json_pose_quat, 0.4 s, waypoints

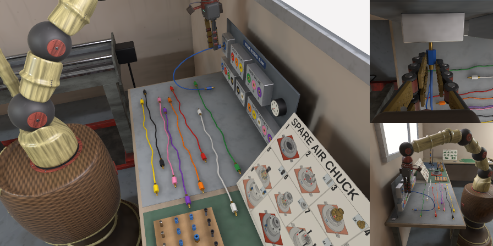R 765 169 976, 7 -9 -99, -18 -98 7, 14. Base. Camera 256 -801 1506, 24 71 -66, 91 -40 -9
{"arm": {"position": [0.765, 0.169, 0.976], "rotation": [0.040, 0.995, -0.088, 0.037], "gripper": 0.014}, "base": [0.000, 0.000, 0.000]}

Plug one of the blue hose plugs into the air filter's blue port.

{"arm": {"position": [0.769, 0.167, 0.974], "rotation": [0.039, 0.995, -0.088, 0.038], "gripper": 0.000}}
